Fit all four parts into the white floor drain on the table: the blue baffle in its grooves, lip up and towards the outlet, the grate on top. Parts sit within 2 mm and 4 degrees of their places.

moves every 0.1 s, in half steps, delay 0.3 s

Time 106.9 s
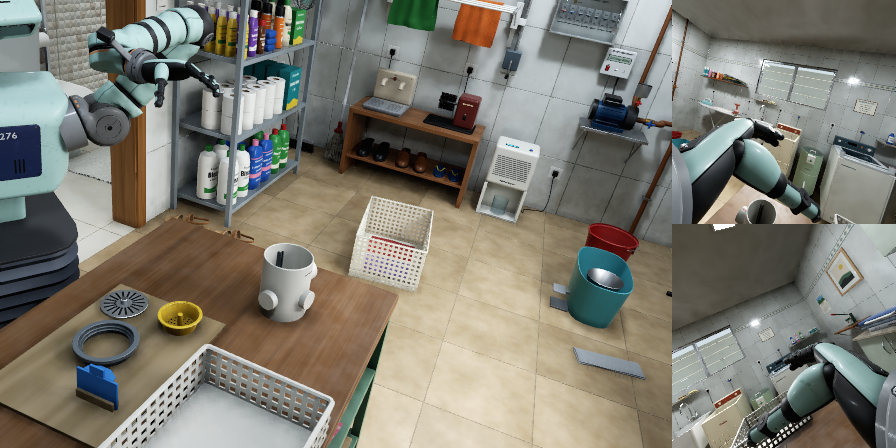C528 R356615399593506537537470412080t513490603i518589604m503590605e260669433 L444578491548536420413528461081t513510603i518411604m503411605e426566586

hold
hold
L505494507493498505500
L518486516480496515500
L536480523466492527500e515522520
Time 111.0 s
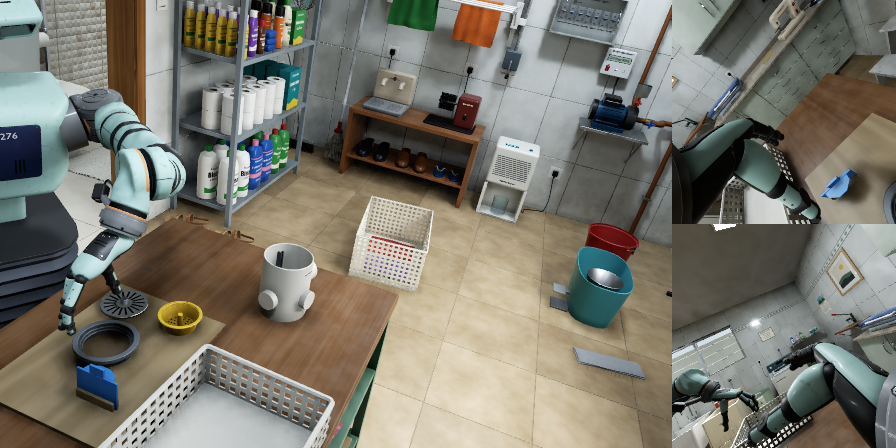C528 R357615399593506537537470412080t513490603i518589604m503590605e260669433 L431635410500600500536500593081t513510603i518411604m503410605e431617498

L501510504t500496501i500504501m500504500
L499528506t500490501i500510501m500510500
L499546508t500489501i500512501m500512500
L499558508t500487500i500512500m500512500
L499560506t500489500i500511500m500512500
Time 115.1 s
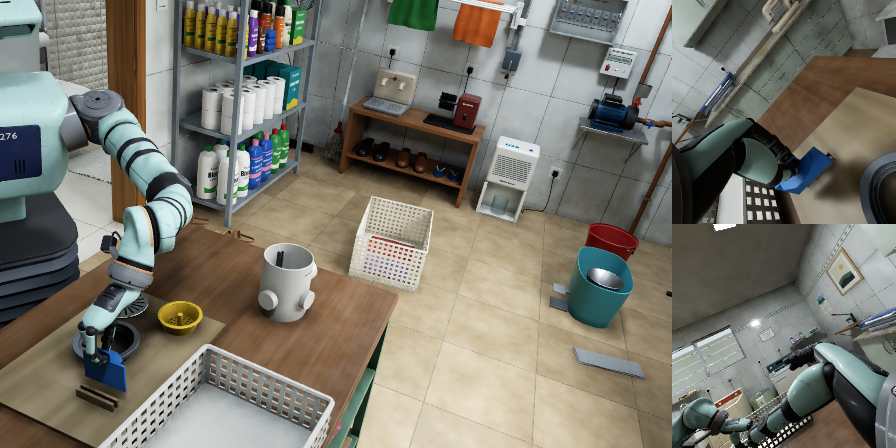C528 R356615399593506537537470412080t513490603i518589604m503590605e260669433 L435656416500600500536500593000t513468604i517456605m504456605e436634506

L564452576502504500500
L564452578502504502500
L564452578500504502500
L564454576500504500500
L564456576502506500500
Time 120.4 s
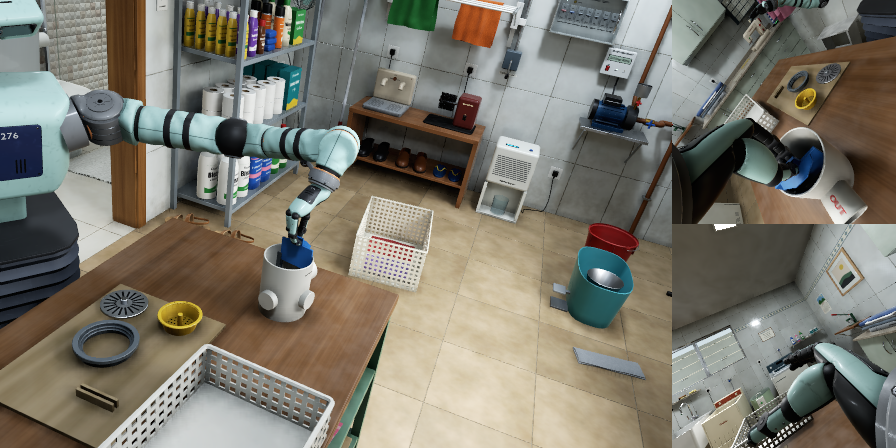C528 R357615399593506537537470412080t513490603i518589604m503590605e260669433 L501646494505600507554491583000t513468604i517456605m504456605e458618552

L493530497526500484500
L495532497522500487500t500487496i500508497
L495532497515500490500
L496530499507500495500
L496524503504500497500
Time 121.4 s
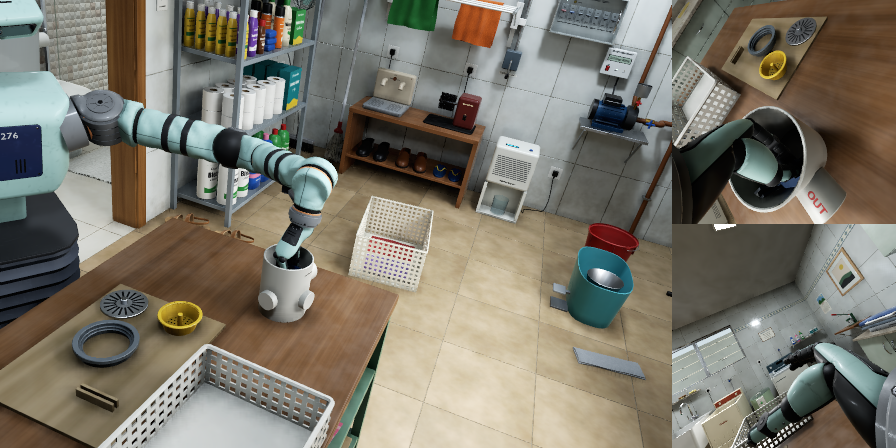C528 R357615399593506537537470412080t513490603i518589604m503590605e260669433 L501662493523591534550459576001t513470605i517457605m504456605e458622549

hold
Lm500502499
Lt500492498i500503499m500501500
Lt500500501i499500500m501500500
Lt500501500i500499500m500499500
Lt500501500i500498500m500498500
Lt500501499i500498500m500497500
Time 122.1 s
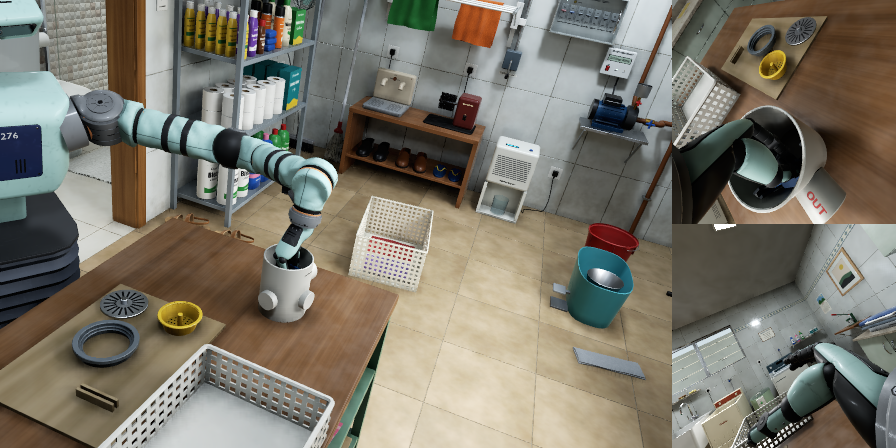C528 R357615399593506537537470412080t513490603i518589604m503590605e260669433 L501662493523591534550460576002t512471605i517456605m503456605e458622549

Lt500502499i500497500m500497500
Lt500504499i500493500m500495500
Lt500502500
Lt501500500i501496500
Lt500499500m500498500
L496490499
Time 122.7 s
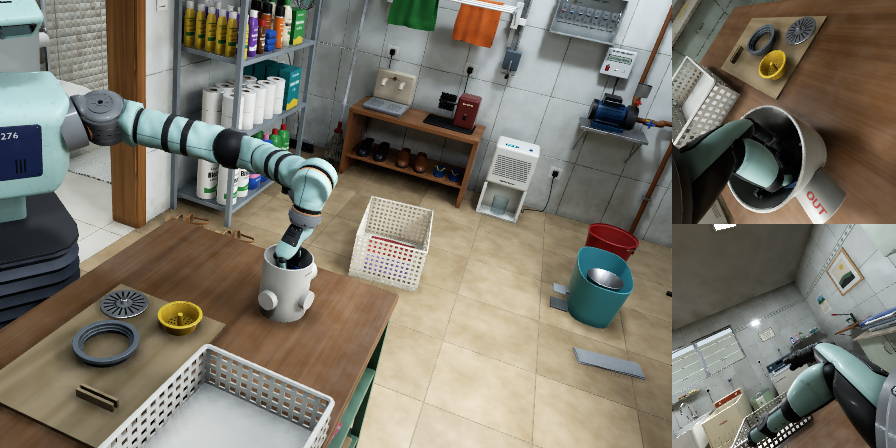C528 R357615399593506537537470412080t513490603i518589604m503590605e260669433 L501662493523591534550459576012t512475604i517450605m503450605e458622549

L493474497t500499500
L491454491
L486436484
L483426480
L485420482500502500500
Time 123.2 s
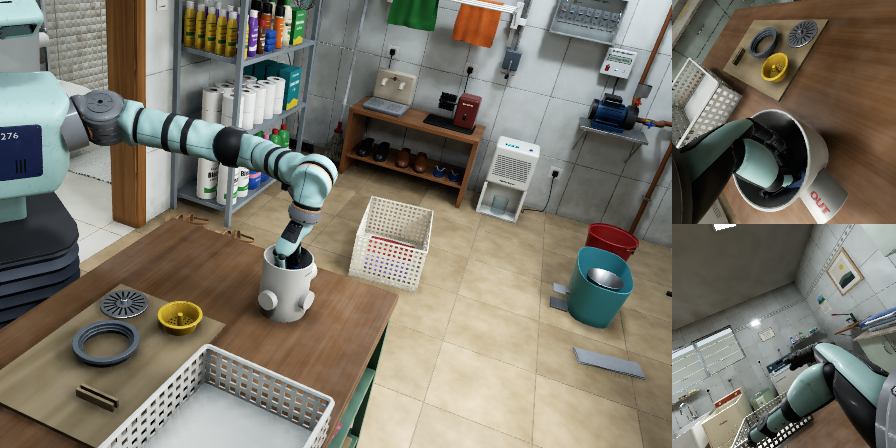C528 R357615399593506537537470412080t513490603i518589604m503590605e260669433 L500657492523591534550459576012t513473604i518449605m503448605e458620548

L477432481506514501500
L462458475512532500500
L451480469516546500500
L447492467518550501500
L447498469518550501500
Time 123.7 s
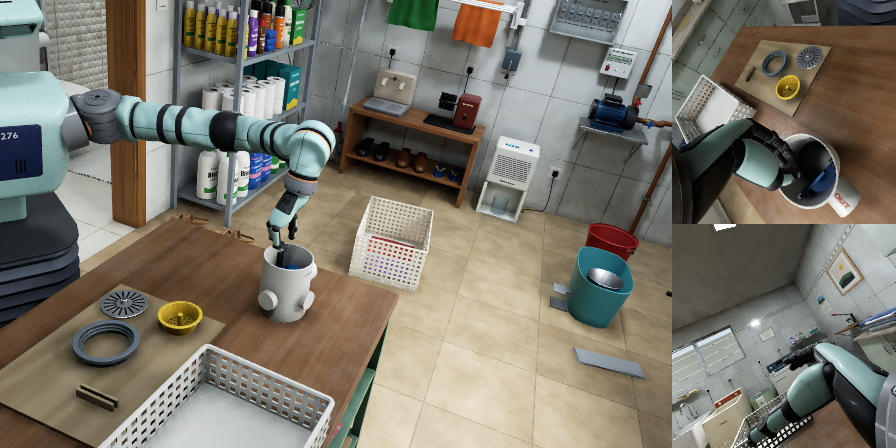C528 R357615399593506537537470412080t513490603i518589604m503590605e260669433 L494640485527590535559456568012t513473604i518449605m503448605e456608540

L447500471518550501500
L448504473520550501500
L450506473520550501500
L449508471518550501500
L452510473518550501500
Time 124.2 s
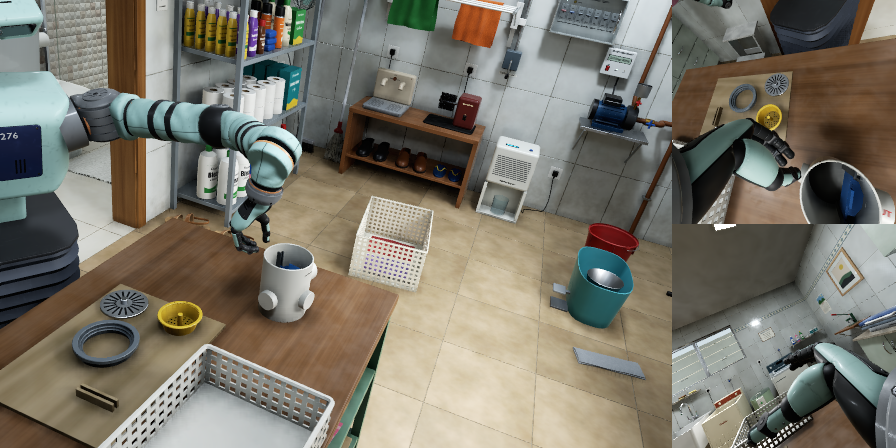C528 R357615399593506537537470412080t513490603i518589604m503590605e260669433 L481640476543584534582448523012t513473604i518449605m503448605e452603529

L452512475518550501500
L452514475519550503500
L452518475519550503500
L454520474518550501500
L454522476518550501500
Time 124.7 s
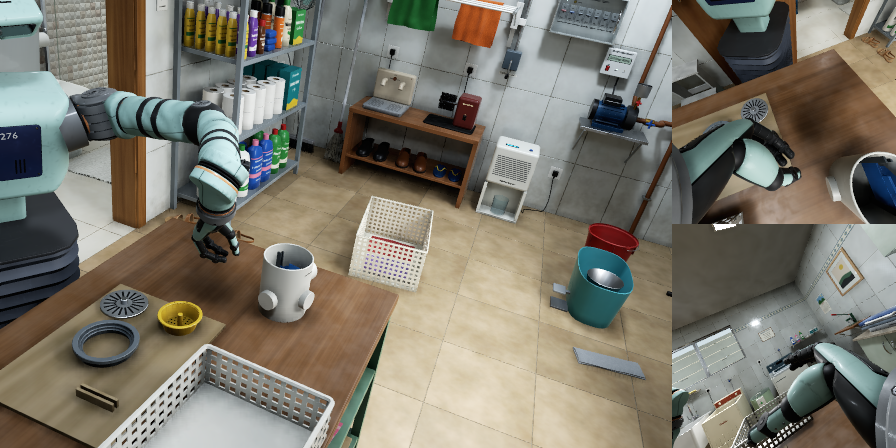C528 R357615399593506537537470412080t513490603i518589604m503590605e260669433 L468644468556579524582450473012t513473604i518449605m503448605e446600519

L454522476518550501500
L454522476516550502500
L456522476516552502500
L456522476518550501500
L456522476518550501500
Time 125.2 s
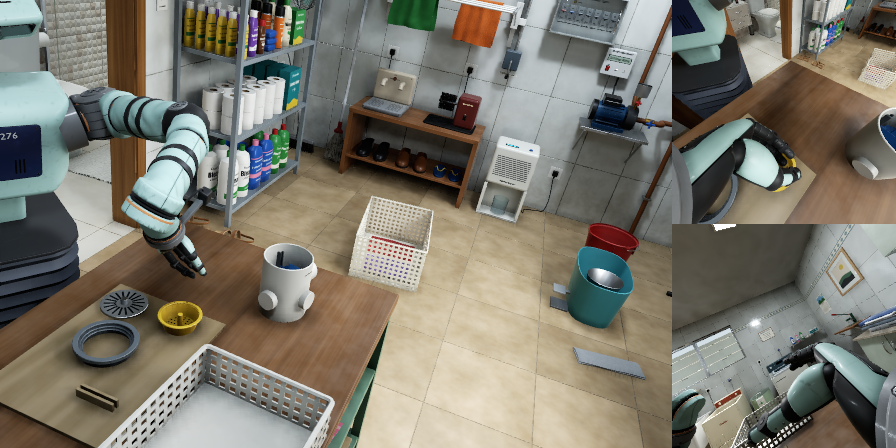C528 R357615399593506537537470412080t513490603i518589604m503590605e260669433 L455650459564577508558460429012t513473604i518449605m503448605e438599509

L456522476518550501500
L458522476518550501500
L458522476516550502500
L456522476516552502500
L456522478518552501500
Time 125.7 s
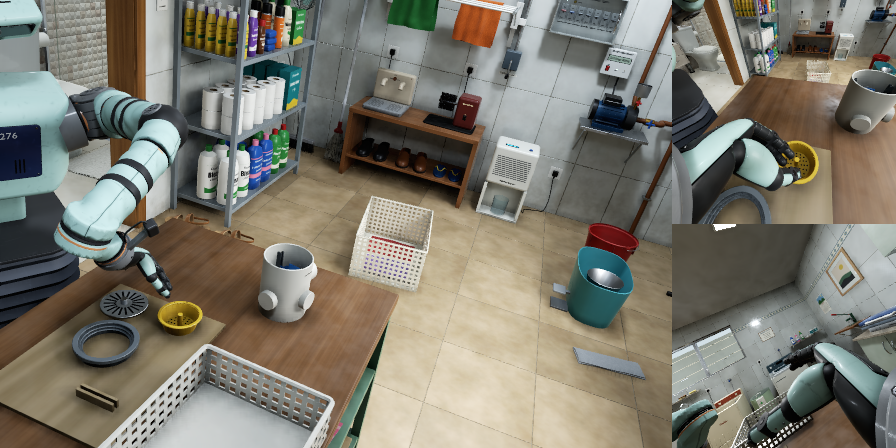C528 R356615399593506537537470412080t513490603i518589604m503590605e260669433 L443658451563578491517476404012t513473604i518449605m503448605e429599500

L458522478518550501500
L460526476518550501500
L460532476516550502500e474522477
L465532481514542502500e482524484
L476526487510530501500
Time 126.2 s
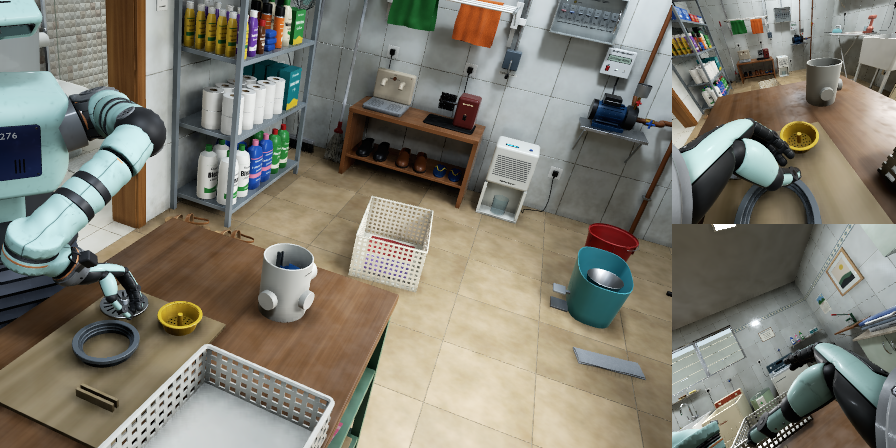C528 R356615399593506537537470412080t513490603i518589604m503590605e260669433 L431665443553581477469493405012t513473604i518449605m503448605e421600494

L485516494506518501500
L494506499502508500500
hold
hold
hold
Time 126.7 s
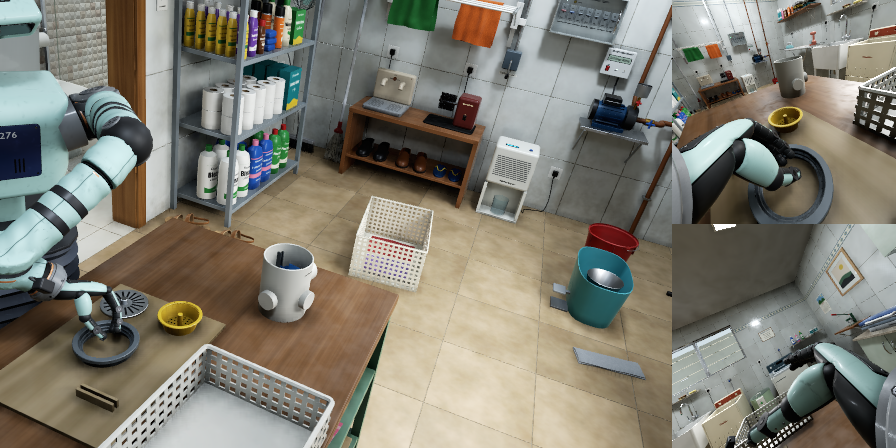C528 R356615399593506537537470412080t513490603i518589604m503590605e260669433 L425672439547584472446501416012t513473604i518449605m503448605e418604491

hold
hold
L503496504
L505496503
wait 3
Lt500502501i500497501m500499501
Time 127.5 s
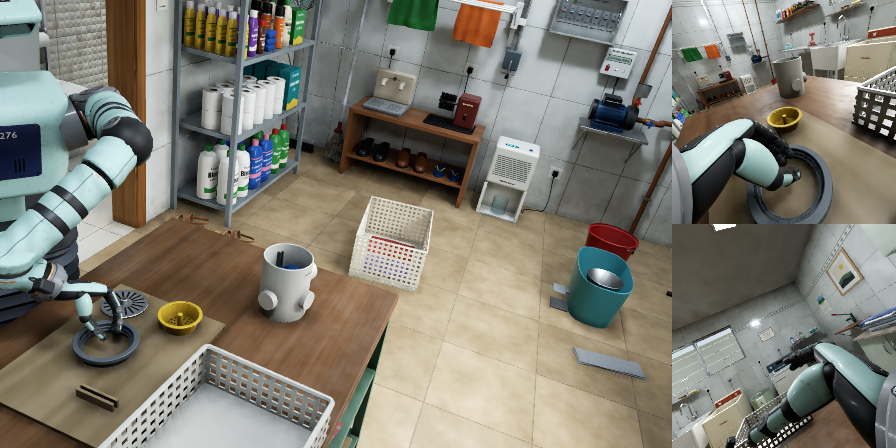C528 R356615399593506537537470412080t513490603i518589604m503590605e260669433 L426672439547584472446501416012t513473604i518449605m503448605e418604491

Lt500515502i500481501m500490502
Lt499536499i500465498m500469500
Lt499547490i500453488m500454492
Lt500543485i500460485m501453485
Lt499528484i500473485
Lt501514489m501484490
Li500495496
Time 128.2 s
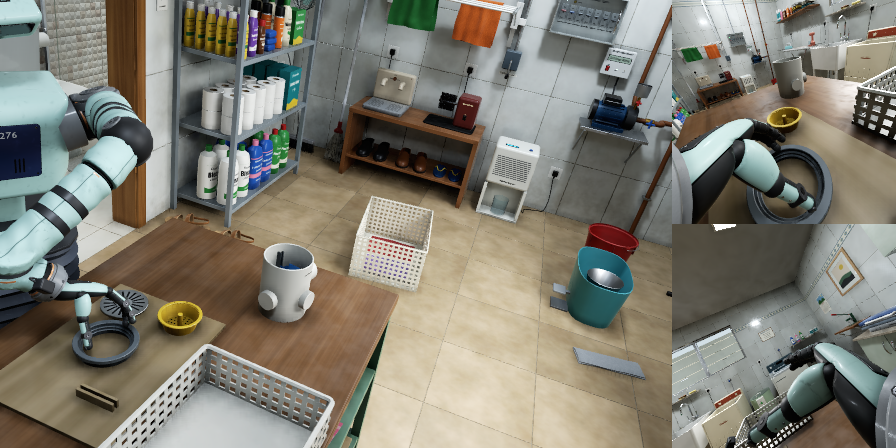C528 R356615399593506537537470412080t513490603i518589604m503590605e260669433 L426672439547584472446501416081t512517600i518403598m503406600e418604491

hold
L501504504t501500500i500501501m500500501
L498514502t500500501m500500501
L498524500
L498528502
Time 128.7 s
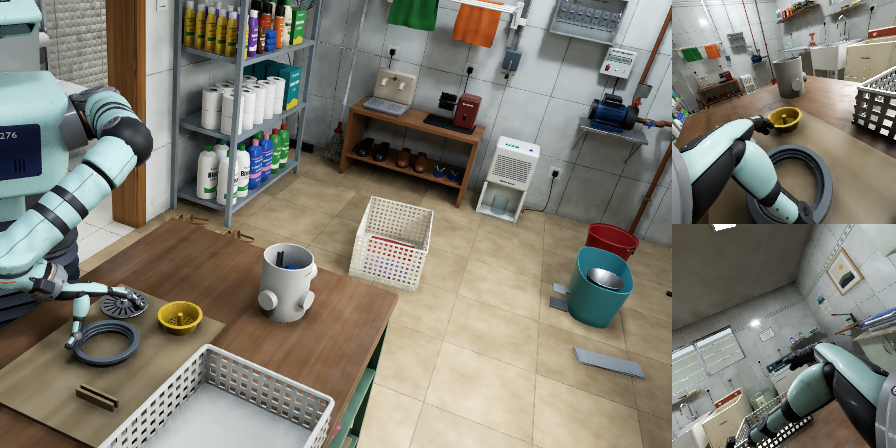C528 R356615399593506537537470412080t513490603i518589604m503590605e260668433 L426672439547584472446501416081t513531589i518390590m504390591e418604491

L501524504
L501516504
L500508502
hold
Lt499500500
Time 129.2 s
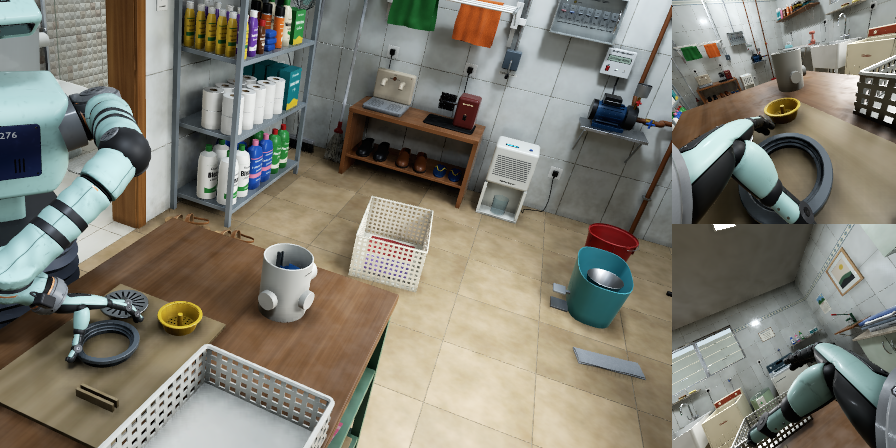C528 R357615399593506537537470412080t513490603i518589604m503590605e260668433 L426679439547584472447501415081t513531590i518391591m504390592e417609490

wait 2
Lt500495504i500505504m500506505
Lt500490507i500511508m500512508
Lt500489508i500511509m500513509
L501498504t500490506i500511508m500513508
Li500499499m500502501
Lt499500500i499504501
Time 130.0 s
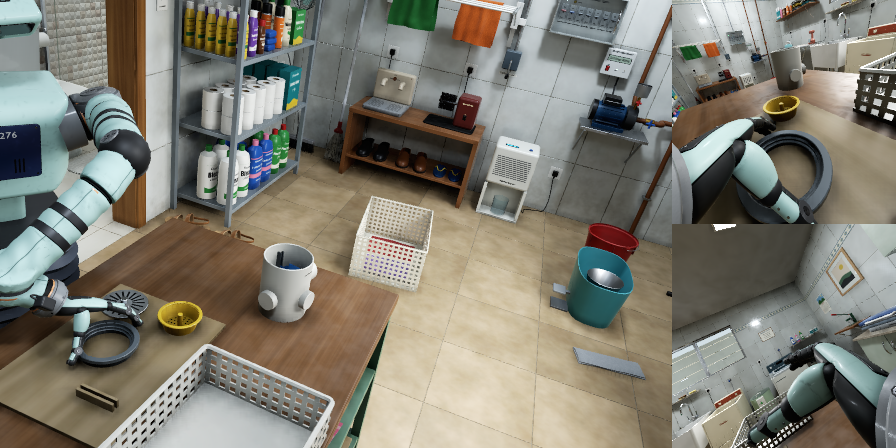C528 R356615399593506537537470412080t513490603i518589604m503590605e260668433 L425679439547584471446501416081t514526594i518398596m504397597e417609490

Lt498499500i499507502m500501499
Lt498496502i499511505m500504501
Lt499494503
Lt499491504i499512505m500507503
Lt499490505i499512505
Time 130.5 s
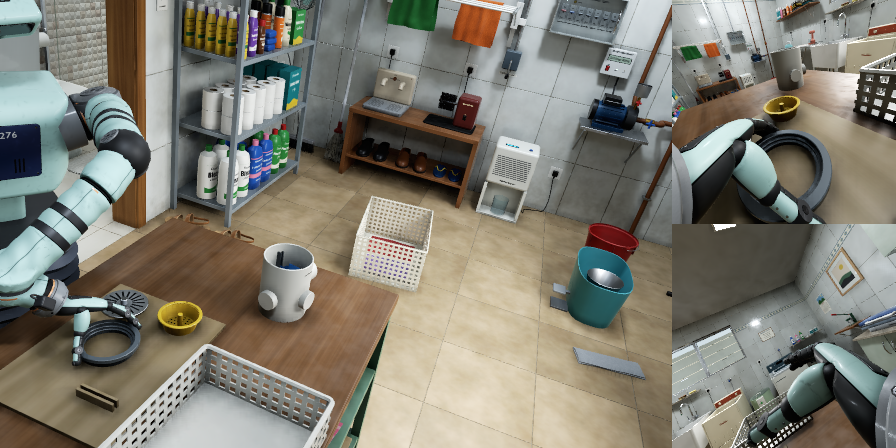C528 R357615399593506537537470412080t513490603i518589604m503590605e260669433 L426680439547584472446501416081t514523596i518401598m504402600e417609490

Lt499490504
hold
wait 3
L500494502t499493503i498513505m500507502
L503486504
L507472507
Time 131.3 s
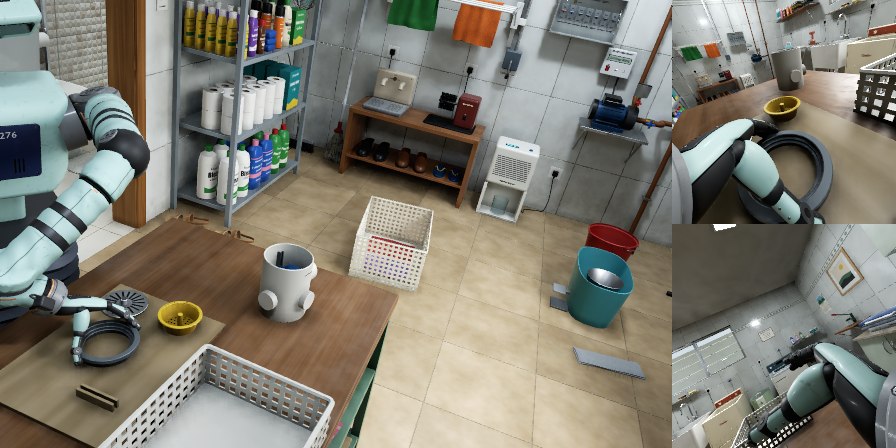C528 R356615399593506537537470412080t513490603i518589604m503590605e260669433 L425679439547584472446502416081t514519598i519402599m504404602e417609490

L514460512
L534450527
L559446542498500500500
L572442550e560460552
L577442554
